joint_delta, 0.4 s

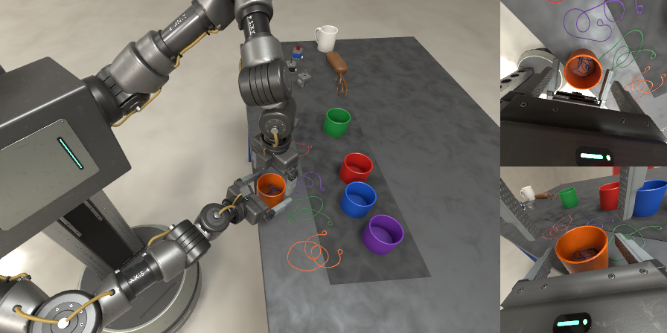R joints 67 -20 -95 69 -6 -11 -109, 438 403 41, 13 96 -25, 99 -14 0, 110. L joints -35 135 26 120 -56 21 53, 438 403 97, 0 0 -100, 99 -14 0, 110. Torso joints 644. Camera 685 32 679, -42 48 -77, 76 65 -1

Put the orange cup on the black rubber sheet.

R518612510688488428516500 L492498499501504491501500
